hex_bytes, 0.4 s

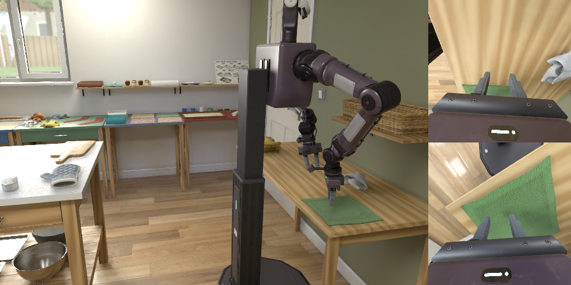R 504 603 1242, 8 100 5, 20 -7 98, 42. L 514 566 1550, 17 96 -20, 96 -12 23, 42. Base. Camera 676, 0 27 96, 100 0 0

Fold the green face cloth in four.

6C078A7AE7BC861B9D9EE5AB7E58EC8887A28039E8800800800
